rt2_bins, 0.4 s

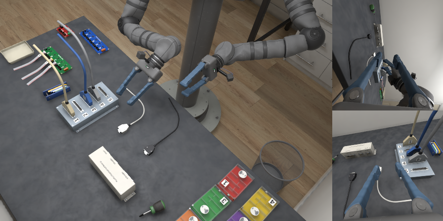R 626 -292 110, 65 -55 -52, -65 -76 1, 48. L 577 -68 148, 78 -62 -10, -7 -25 97, 36. Camera 1351 -134 1073, -58 0 -82, -11 99 8

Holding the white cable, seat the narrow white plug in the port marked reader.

0 164 137 107 130 130 130 155 131 143 118 134 122 132 182
